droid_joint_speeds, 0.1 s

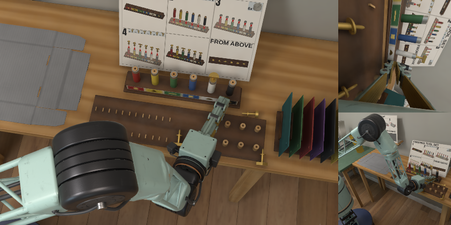R joints 59 60 109 -55 -65 95, 719 -659 52, 94 -13 -30, 31 5 95, 8. Torso joints 148. Base. Camera 216 -661 1278, 33 11 -94, 31 -95 0

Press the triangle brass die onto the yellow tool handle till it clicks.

[0.00, 0.00, 0.00, 0.00, 0.00, 0.00, 1.00, 0.000, 0.000, 0.000, 0.00]
